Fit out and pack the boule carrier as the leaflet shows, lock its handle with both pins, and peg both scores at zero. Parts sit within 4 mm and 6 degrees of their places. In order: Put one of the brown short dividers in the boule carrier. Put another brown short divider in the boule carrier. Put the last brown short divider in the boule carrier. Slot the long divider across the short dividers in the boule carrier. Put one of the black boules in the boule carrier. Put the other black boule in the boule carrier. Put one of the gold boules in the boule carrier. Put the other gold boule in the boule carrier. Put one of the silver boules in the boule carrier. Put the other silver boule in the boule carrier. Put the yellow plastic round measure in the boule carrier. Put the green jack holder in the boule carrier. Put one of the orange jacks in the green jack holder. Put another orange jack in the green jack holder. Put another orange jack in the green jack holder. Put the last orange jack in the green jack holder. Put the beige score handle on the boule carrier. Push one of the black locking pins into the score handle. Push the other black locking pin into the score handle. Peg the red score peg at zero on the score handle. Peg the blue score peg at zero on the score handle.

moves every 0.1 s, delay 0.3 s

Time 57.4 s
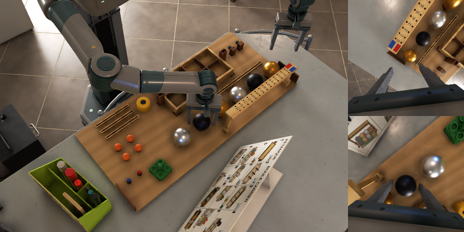C558 R530804437500600500400500509089e445721437 L617774510500600500400500509091e582713589

R498499500500500500490
R498499500500500500490
R498499500500500500490
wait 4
R498492501
R499483502
R501467510
R505455520
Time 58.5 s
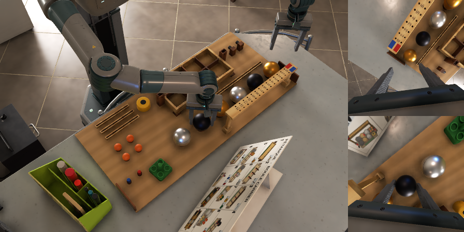C558 R530804437500600500400500509072e445721437 L617774510500600500400500509091e582713589

R510455537e514475508
R514464550e522480514
R518477559e526488519
R519488562e530496523
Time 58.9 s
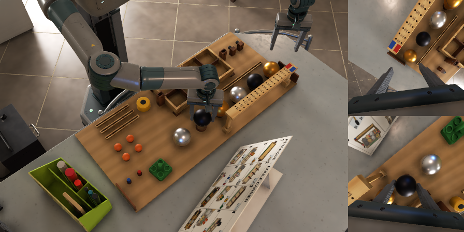C558 R531794440500600500400500509072e446714437 L617774510500600500400500509091e582713589

R519493563e530499525
R518495563e530501527
R518495563e532502530
R518494564e533500533
